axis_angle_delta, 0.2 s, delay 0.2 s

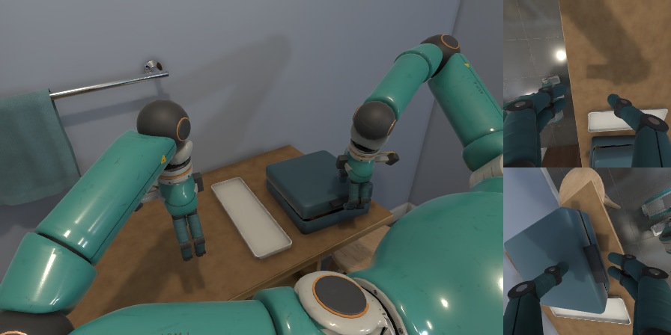R 366 -98 113, 30 -18 -94, -82 46 -35, 57, tips 0 -36 145, 12 38 147, -12 38 147. L 401 298 170, 8 -2 -100, 98 -19 9, 60, tips 0 39 146, 12 -37 147, -12 -38 147. Camera -40 427 593, 71 -45 -54, -56 -83 -5

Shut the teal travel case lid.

right position: 0.4 0.1 1.0; rotation: 0.47 0.87 0.16 12.1; gripper: 4.2; thumb: 0.0 0.8 0.0; index: 0.0 -0.8 0.0; middle: 0.0 -0.8 0.0
left position: 0.0 0.0 0.0; gripper: 6.0; thumb: 0.0 0.0 0.0; index: 0.0 -0.1 0.0; middle: 0.0 0.0 0.0
